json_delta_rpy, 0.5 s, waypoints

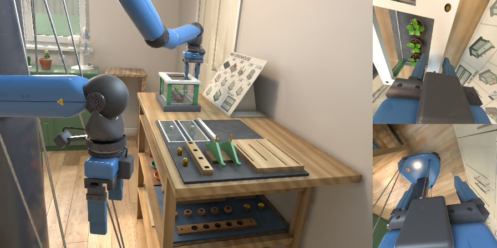R 225 -234 45, 0 0 -100, 0 -100 0, 94. L 345 739 146, 0 -1 -100, 96 30 0, 43. Base. Camera 374 -694 393, -2 94 -33, 100 5 8

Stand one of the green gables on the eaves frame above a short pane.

{"right": {"position": {"x": 0.0, "y": -0.1, "z": 0.0}}, "left": {"position": {"x": 2.9, "y": -2.1, "z": 32.0}, "rotation": {"roll": 0.0, "pitch": 0.0, "yaw": -0.5}}, "base": {"forward": -0.1, "left": 0.1, "turn_left": 0.0}}
